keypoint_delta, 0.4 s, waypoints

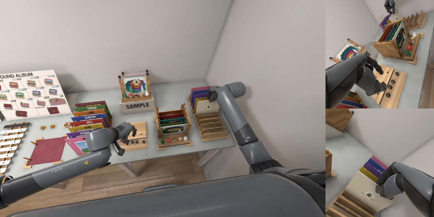R 296 630 507, 1 100 0, -15 0 99, 0, tips 17 41 122, 24 53 124, 6 53 124, -13 40 64. L -170 638 264, 1 100 0, -45 0 -89, 12, tips 17 -26 123, 25 -67 124, 6 -43 74, -13 -40 66. Base. Head -8 55. Camera 776, 0 82 57, 100 0 0

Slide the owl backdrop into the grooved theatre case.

R494430494494502515494499515t506533481i498480490m500483491r500500495 L500500500t500500500i500500500m500500500r500500499 B500500500
